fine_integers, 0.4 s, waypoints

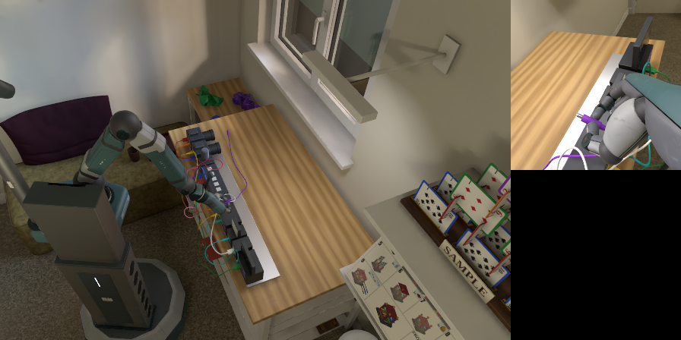R 151 -514 963, 65 -41 -64, -74 -56 -38, 0, tips 17 34 107, 19 54 108, 7 45 63. Base. Camera -877 -634 2351, 66 1 -75, 5 -100 4
15143,-51435,96333,24170,-14702,13211,50,1738,3363,10671,1878,5356,10829,651,4469,6266,0,0,0

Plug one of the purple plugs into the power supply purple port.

9898,-44665,92783,23653,-18084,12293,43,1684,4045,10218,2201,4147,9913,647,4517,6298,12,0,-4
